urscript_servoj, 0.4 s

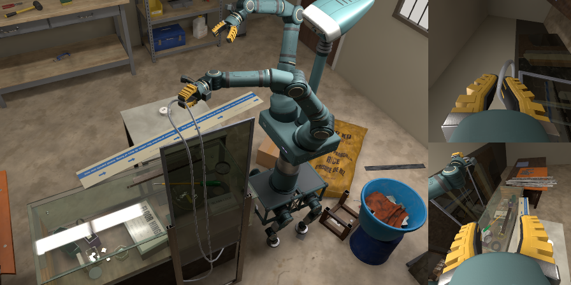R joints -23 -28 -12 106 -2 45 155, 409 -261 631, 82 38 -43, 42 -91 -2, 61. L joints -34 37 -13 64 70 -52 7, 753 103 640, 88 46 10, 8 6 -99, 4. Torso joints 224. Camera 1094 1051 1498, -31 -61 -74, -90 43 2
servoj([-0.4008, -0.4946, -0.2085, 1.8454, -0.0353, 0.7789, 2.7045]) # right
rq_move(77) # right
servoj([-0.6009, 0.6483, -0.2335, 1.1212, 1.2254, -0.9156, 0.1185]) # left
rq_move(242) # left
set_torso([0.224])

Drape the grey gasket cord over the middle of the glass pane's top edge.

servoj([-0.3545, -0.5260, -0.3619, 1.8077, -0.1045, 0.8121, 2.6614]) # right
rq_move(80) # right
servoj([-0.6937, 0.8039, -0.2105, 1.1435, 1.2638, -1.1225, 0.2242]) # left
